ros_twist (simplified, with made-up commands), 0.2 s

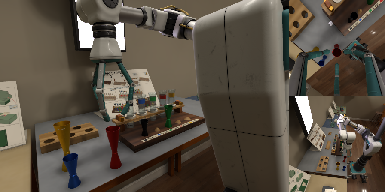R 359 87 170, 0 0 -100, -98 -18 0, 57, tips 0 -35 200, 30 17 199, -30 17 199. Base. Camera -12 303 308, 71 -67 -21, -69 -72 -3

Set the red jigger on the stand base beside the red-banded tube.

twist: {linear: {x: -0.003, y: 0.000, z: -0.036}, angular: {x: 0.00, y: 0.00, z: 0.00}}
gripper: {position: 0.057}
thumb: {thumb_x: 0.000, thumb_y: 0.000, thumb_z: 0.000}
index: {index_x: 0.000, index_y: 0.000, index_z: 0.000}
middle: {middle_x: 0.000, middle_y: 0.000, middle_z: 0.000}
cmd_vel: {linear: {x: 0.000, y: 0.000}, angular: {z: 0.00}}
